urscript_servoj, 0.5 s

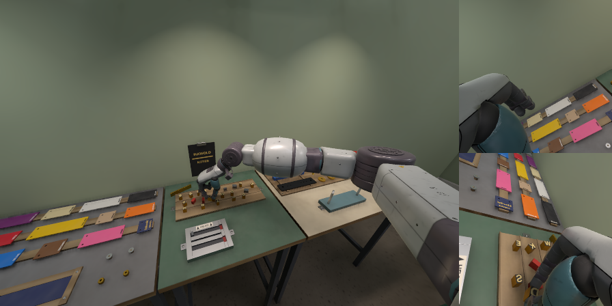R joints 103 50 -88 100 87 -49 -9, 742 -134 76, -1 -2 -100, 54 84 -2, 3, tips 22 41 153, 24 75 155, 9 55 86. L joints 121 77 -56 122 87 -97 43, 560 379 477, 0 0 -100, -100 0 0, 119, tips 22 14 152, 30 -130 154, 6 -130 154. Torso joints 462. Camera 210 -32 598, 82 -31 -48, -35 -94 0
servoj([1.8037, 0.8731, -1.5371, 1.7502, 1.5117, -0.8582, -0.1521]) # right
rq_move(249) # right
set_thumb([0.022, 0.041, 0.153]) # right
set_index([0.024, 0.075, 0.155]) # right
set_middle([0.009, 0.055, 0.086]) # right
servoj([2.1202, 1.3439, -0.9789, 2.1290, 1.5117, -1.6940, 0.7458]) # left
rq_move(0) # left
set_thumb([0.022, 0.014, 0.152]) # left
set_index([0.030, -0.130, 0.154]) # left
set_middle([0.006, -0.130, 0.154]) # left
set_torso([0.462])

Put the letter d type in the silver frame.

servoj([1.6947, 0.8349, -1.4393, 2.0528, 0.8938, -1.1916, 0.9001]) # right
rq_move(255) # right
set_thumb([0.022, 0.046, 0.153]) # right
set_index([0.025, 0.071, 0.154]) # right
servoj([2.1227, 1.3436, -0.9770, 2.1274, 1.5123, -1.6960, 0.7443]) # left
set_torso([0.461])
